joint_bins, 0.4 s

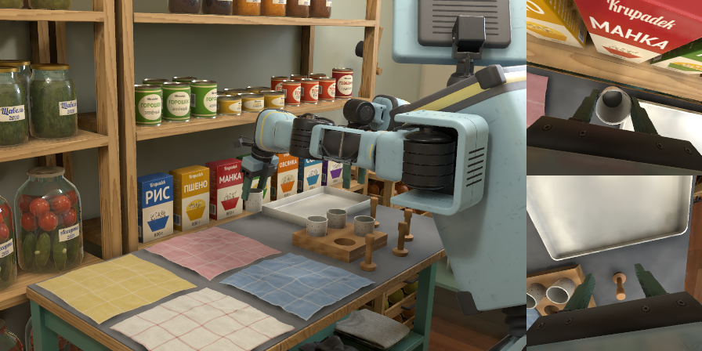R joints 109 37 -78 106 85 -98 66, 491 -160 118, 0 1 -100, 2 -100 -1, 70. L joints 116 -6 -100 29 -91 71 -142, 715 34 73, 26 0 -96, 1 -100 0, 54. Torso joints 390. Base. Camera -456 1316 575, 64 -73 -25, -74 -67 3

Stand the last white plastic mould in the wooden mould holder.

128 128 128 128 128 128 128 163 152 150 132 176 131 147 151 120 128 128 128 128
